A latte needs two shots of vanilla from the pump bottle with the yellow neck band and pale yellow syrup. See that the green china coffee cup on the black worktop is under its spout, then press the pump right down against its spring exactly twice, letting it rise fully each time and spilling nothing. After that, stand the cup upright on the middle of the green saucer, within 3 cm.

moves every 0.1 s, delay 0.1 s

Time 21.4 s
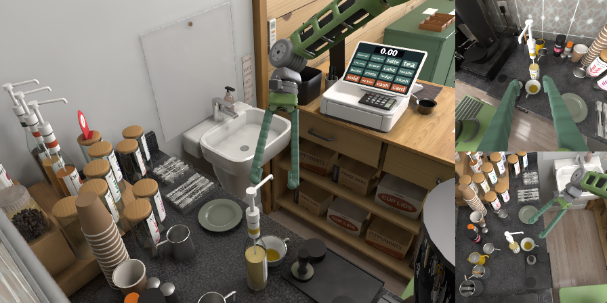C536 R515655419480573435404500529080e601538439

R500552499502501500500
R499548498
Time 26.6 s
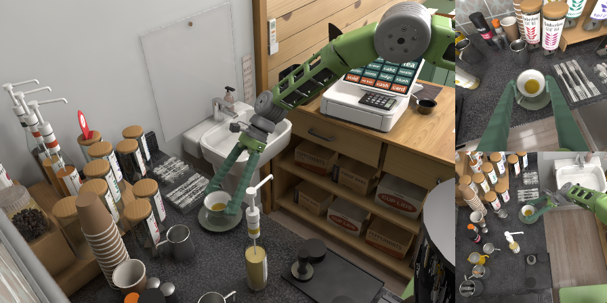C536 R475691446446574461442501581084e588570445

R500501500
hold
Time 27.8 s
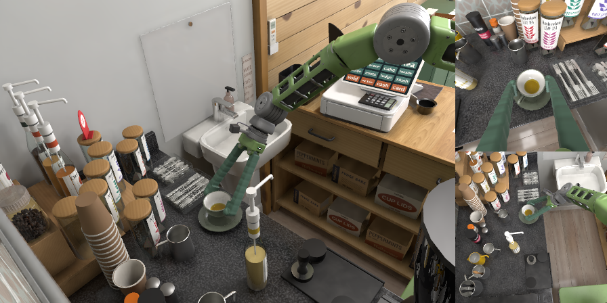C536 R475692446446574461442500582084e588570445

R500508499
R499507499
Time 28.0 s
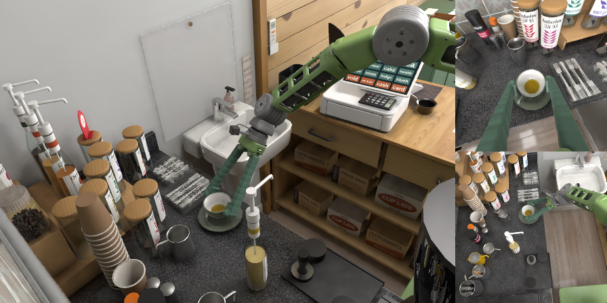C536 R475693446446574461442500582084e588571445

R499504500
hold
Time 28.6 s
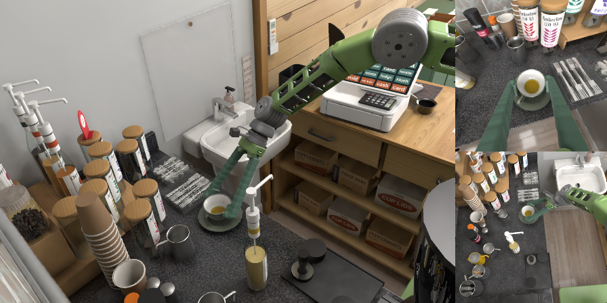C536 R475694446445574461442500582084e588572445

R501500500
hold
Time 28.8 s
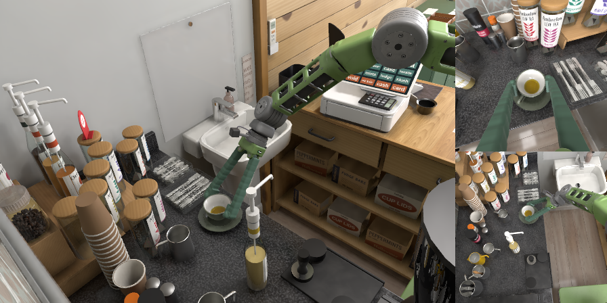C536 R475694446445574461442500582084e588572445

R500499501
R501498501
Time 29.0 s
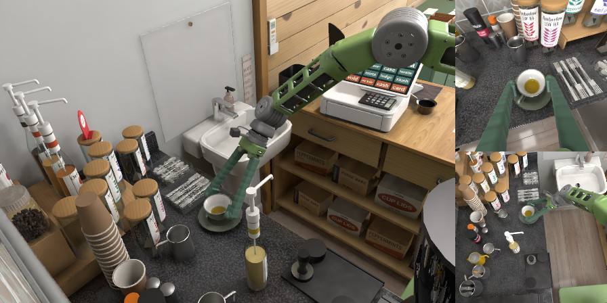C536 R475694446445574461442500582094e588572445

R503495502
R506491504
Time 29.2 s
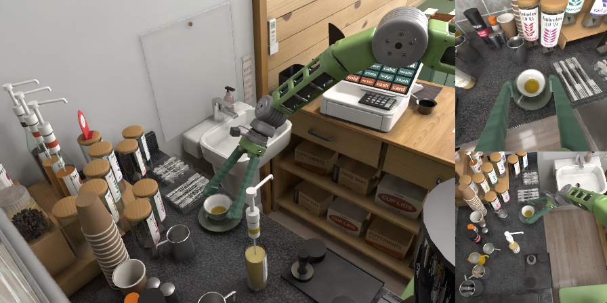C536 R475694446445574461442500582110e588572445

R512485508
R516478512
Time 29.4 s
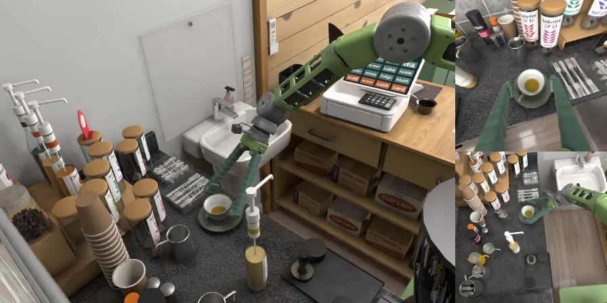C536 R477691447445574461442500582110e589569446

R518472514
R519470513
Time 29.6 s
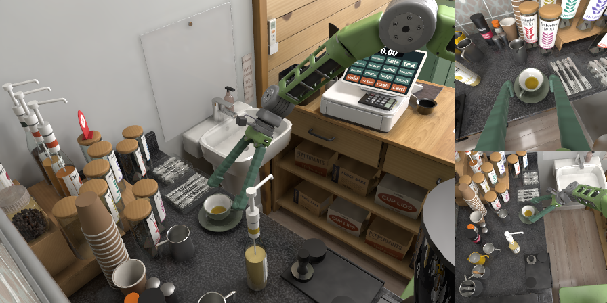C536 R482684451445574462442500582110e593561448

R517466513
R516462512
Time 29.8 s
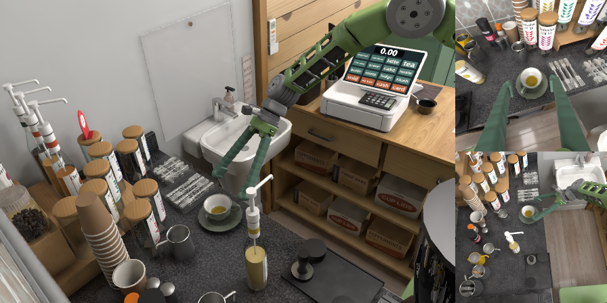C536 R486677453445574462443499582110e596554448

R514463509
R511468507
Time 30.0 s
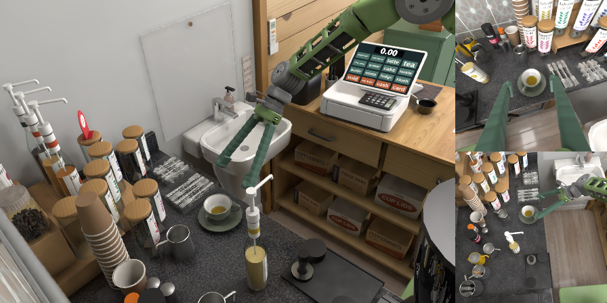C536 R488670455445574462443499582110e598550449

R506477505
R504487503
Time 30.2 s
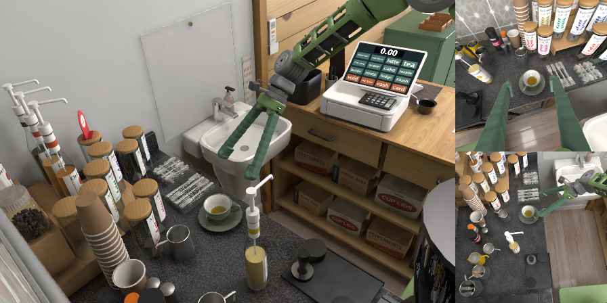C536 R491663457445574462443499582110e601545448

R502495502
hold
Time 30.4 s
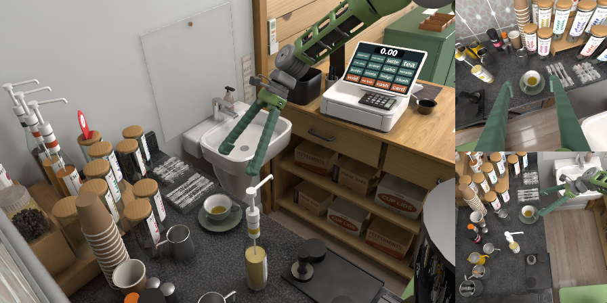C536 R491661457445574462442500582110e603542448

R499500500
hold
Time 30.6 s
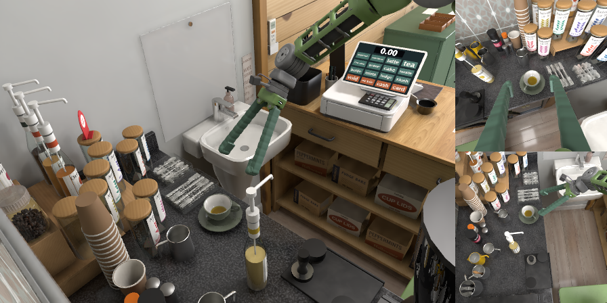C536 R491661457445574461442500582110e603542448

hold
hold
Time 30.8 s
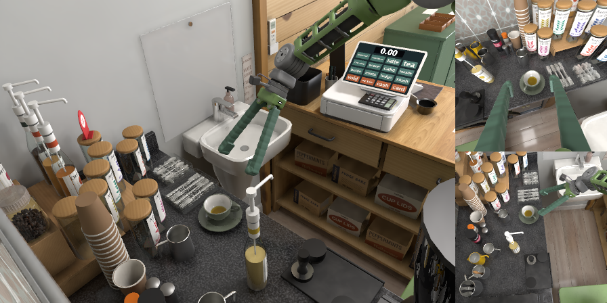C536 R491661457445574461442500582110e603543448

hold
hold
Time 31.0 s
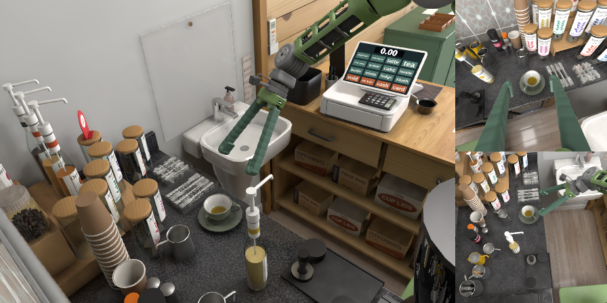C536 R491661457445574461442500582110e603543448

hold
hold
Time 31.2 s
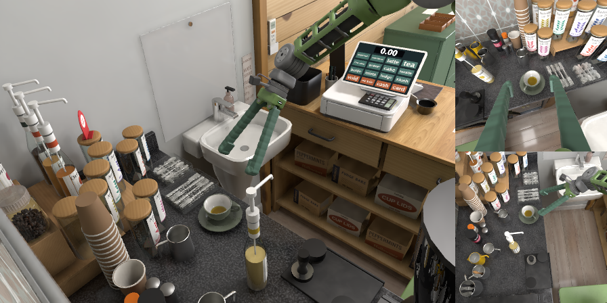C536 R491661457445574461442500582110e603543448

hold
hold
